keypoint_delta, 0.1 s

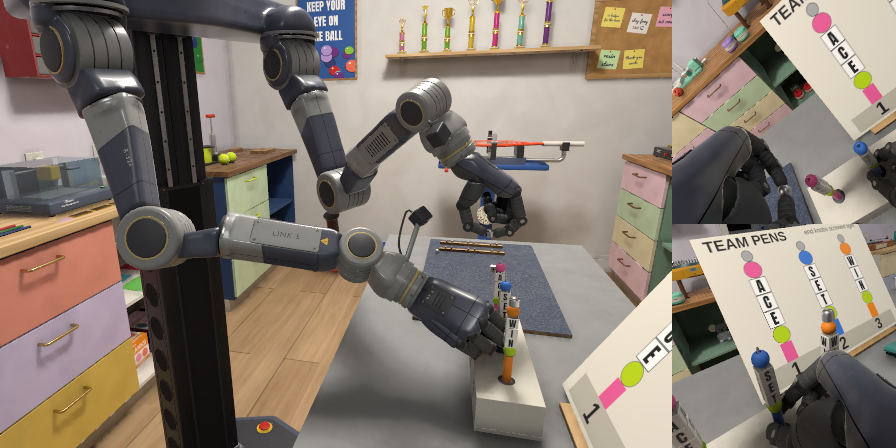R 234 335 565, 71 66 24, 42 -14 -89, 1, tips 15 34 125, 16 57 126, 6 44 74, -10 40 66, -21 39 60. L 243 216 658, 0 100 0, -97 0 26, 2, tips 17 -33 107, 18 -57 108, 7 -44 71, -10 -41 63, -21 -40 57. Base. Camera 412, 0 28 96, 100 2 0

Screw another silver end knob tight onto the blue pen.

R500500500502500496498501504t500507497i501493497m500499499r500500500l500500500 L495495456505500498496500501t500499499i500502500m500500500r500500500l500500501
